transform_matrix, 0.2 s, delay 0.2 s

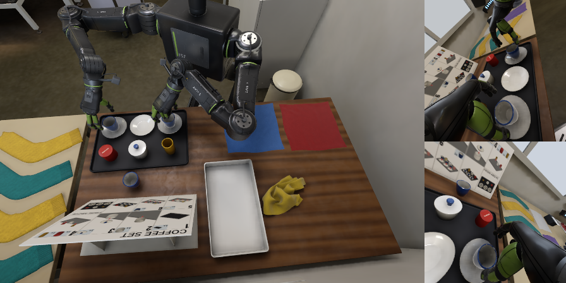R 463 -241 104, 0 1 -100, 100 9 0, 80, tips 15 -1 124, 24 94 126, 6 94 126, -10 40 66, -21 39 59. L 331 -19 103, -1 0 -100, -91 42 0, 81, tips 15 1 124, 24 -94 126, 6 -94 125, -10 -40 66, -21 -39 59. Base. Camera 690 359 802, -41 -18 -90, -42 91 1
right matrix: -0.086 0.996 0.003 0.463 0.996 0.086 0.008 -0.241 0.008 0.004 -1.000 0.104; gripper: 0.080; thumb: 0.015 -0.001 0.124; index: 0.024 0.094 0.126; middle: 0.006 0.094 0.126; ring: -0.010 0.040 0.066; little: -0.021 0.039 0.059
left matrix: -0.423 -0.906 -0.005 0.331 -0.906 0.423 0.000 -0.019 0.003 0.005 -1.000 0.103; gripper: 0.081; thumb: 0.015 0.001 0.124; index: 0.024 -0.094 0.126; middle: 0.006 -0.094 0.125; ring: -0.010 -0.040 0.066; little: -0.021 -0.039 0.059
base: 0.000 0.000 0.000

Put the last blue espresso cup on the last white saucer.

right matrix: -0.111 0.994 0.001 0.479 0.994 0.111 0.005 -0.219 0.004 0.002 -1.000 0.132; gripper: 0.081; index: 0.024 0.095 0.126; middle: 0.006 0.095 0.125; little: -0.022 0.039 0.060
left matrix: -0.389 -0.921 -0.008 0.341 -0.921 0.389 0.001 0.003 0.002 0.008 -1.000 0.135; thumb: 0.015 0.002 0.124; index: 0.024 -0.095 0.125; middle: 0.006 -0.095 0.125; little: -0.021 -0.039 0.060
